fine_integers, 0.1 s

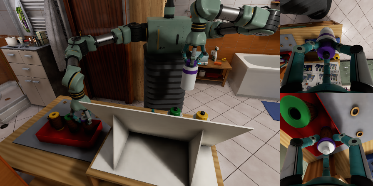R 494 -480 102, 1 0 -100, -26 97 0, 42, tips 0 -28 146, 25 13 146, -27 14 146. L 355 72 353, 0 0 -100, -19 98 0, 37, tips 0 25 144, 23 -12 145, -26 -13 145. Base. Camera 1042 -191 626, -83 0 -55, 1 100 -2
49430,-48050,10212,-4142,31086,-33,4192,0,-2818,14576,2543,1304,14568,-2659,1416,14583,35522,7161,35300,2967,-31236,-30,3746,0,2540,14353,2251,-1188,14458,-2621,-1319,14498,0,0,0

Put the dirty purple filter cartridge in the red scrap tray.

49451,-48034,10051,-4146,31106,-37,4854,0,-3270,14576,2942,1607,14568,-3008,1662,14582,35571,7120,35338,2963,-31232,-23,2272,-100,-44,13047,-1281,416,12138,1745,820,10999,2,-8,0
